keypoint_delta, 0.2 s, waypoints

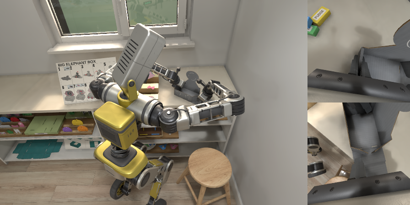R 261 880 985, -27 87 41, 62 -17 76, 0. L 159 898 1163, 38 80 46, 77 0 -64, 6. Base. Camera 923, -4 67 74, 100 5 0

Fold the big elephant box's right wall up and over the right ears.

R499511526485495497486497497 L500503500496500505505500497 B500500500
